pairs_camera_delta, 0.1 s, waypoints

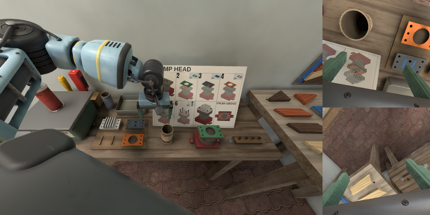R 483 164 174, 0 67 74, -91 -30 27, 110. L -25 38 509, 1 67 74, -100 2 -1, 110. Base. Head 24 47. Camera 1295, 0 -68 -73

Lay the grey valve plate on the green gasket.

R: position x=+0 y=+1 z=+0 | L: position x=-69 y=+0 z=+25 rotation rx=-0.2 ry=+0.0 rz=+1.0 | base forward=+0 left=+0 turn_left=+0.0 | head pan=-0.8 tilt=-0.6
